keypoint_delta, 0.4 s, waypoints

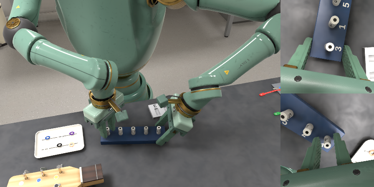R -96 624 505, 1 100 0, -62 0 -79, 24. L 60 643 511, -50 86 0, -1 -1 100, 54. Camera 663, 0 69 73, 100 0 0

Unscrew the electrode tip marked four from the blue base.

R500501501485499480515499518 L500500499500499491499499512
